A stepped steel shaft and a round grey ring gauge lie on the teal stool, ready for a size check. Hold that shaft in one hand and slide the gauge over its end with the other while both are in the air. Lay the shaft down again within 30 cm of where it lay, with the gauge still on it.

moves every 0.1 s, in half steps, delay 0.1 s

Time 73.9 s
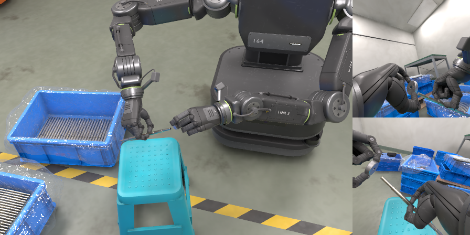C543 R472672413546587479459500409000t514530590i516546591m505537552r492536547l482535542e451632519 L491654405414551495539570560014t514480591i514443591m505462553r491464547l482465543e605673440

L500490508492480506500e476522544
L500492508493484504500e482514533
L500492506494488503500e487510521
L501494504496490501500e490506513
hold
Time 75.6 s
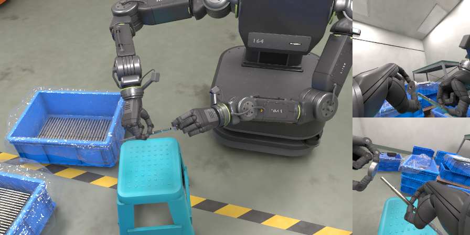C543 R472672413545587479459500409000t514530590i516546591m505537552r492536547l482535542e452632519 L490655405409538486522576561014t514480591i514443591m505462553r491464547l482465543e602680450

L496506501
hold
L497502503e501496493
Le504494490
hold
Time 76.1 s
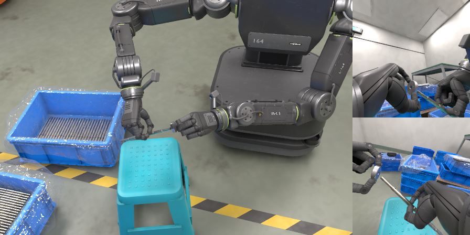C543 R472672413545587479459500409000t514530590i516546591m505537552r492536547l482535542e452632519 L489657405407534488520576561014t514480591i514443591m505462553r491464547l482465543e601680450

hold
hold
hold
L500500500
L497502500
L496502501
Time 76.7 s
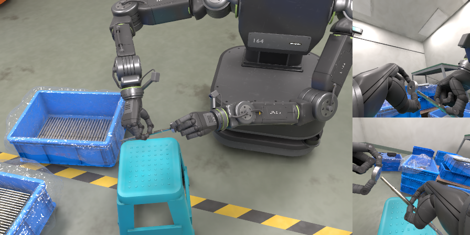C543 R472672413545587479459500409000t514530590i516546591m505537552r492536547l482535542e452632519 L489657405407534488520576561014t514480591i514443591m505462553r491464547l482465543e601680450

L494502503
L494502503
L497502503e497498500
L497502503e500498497
Le500498494
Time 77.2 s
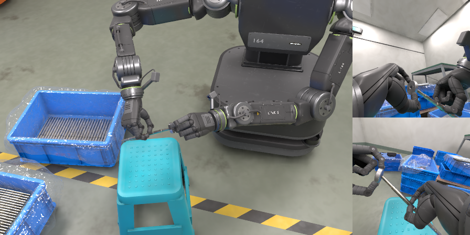C543 R472672413545587479459500409000t514530590i516546591m505537552r492536547l482535542e452631519 L487658405407534488520576561014t514480591i514443591m505462553r491464547l482465543e600680451

L499500501500502500500
L500498500500504497500
L501498501500506494500e514482466
L500498503501506493500e518474456
L500498503501508490500
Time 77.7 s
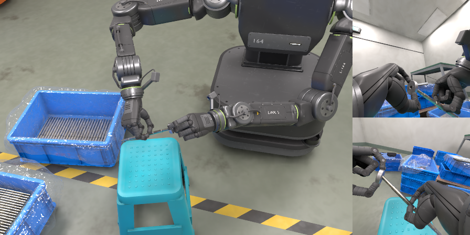C543 R472672413546587479459500409000t514530590i516546591m505537552r492536547l482535542e452632519 L487658406407535489522576561014t514480591i514443591m505462553r491464547l482465543e601678448

L500498500501508490500
L500498500503510489500
L500498500503510489500e518454447
L500498500501512487500
L500498500501512487500
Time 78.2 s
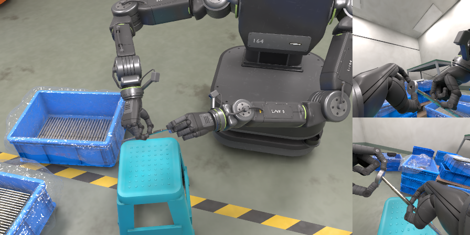C543 R472672413546587479459500409000t514530590i516546591m505537552r492536547l482535542e451632519 L487659406409542495531573560014t514480591i514443591m505462553r491464547l482465543e605671438

L500498500501512487500
L501498501501512487500
L500498500501510487500
L500498500503510486500
L499498501503510486500
